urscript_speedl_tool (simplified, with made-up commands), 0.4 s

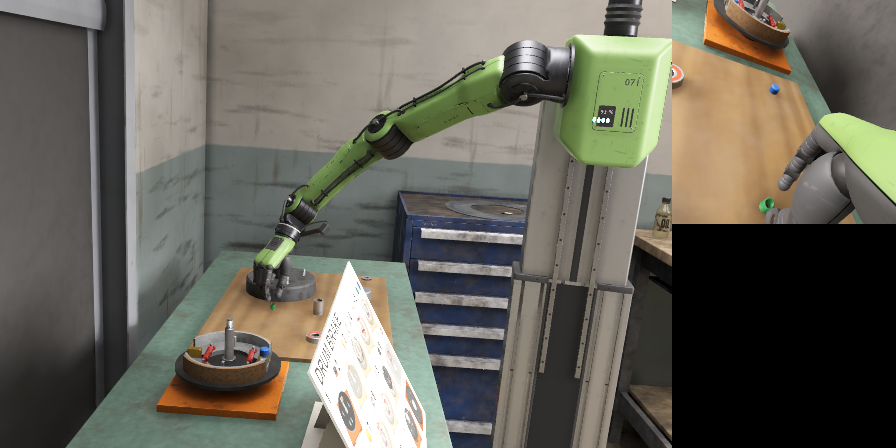R -119 513 1445, 0 100 0, -60 0 -80, 10, tips 15 29 124, 15 65 125, 6 43 75, -10 40 66. Base. Camera 1380, 1 22 97, 100 -6 0

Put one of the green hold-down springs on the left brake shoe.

speedl(in_tool([0.003, 0.001, 0.047, 0.00, -0.01, 0.32]), a=5)
rq_move(227)
set_thumb([0.000, 0.000, 0.000])
set_index([0.000, 0.000, 0.000])
set_middle([0.000, 0.000, 0.000])
set_ring([0.000, 0.000, 0.000])
set_base([0.000, 0.000, 0.000])
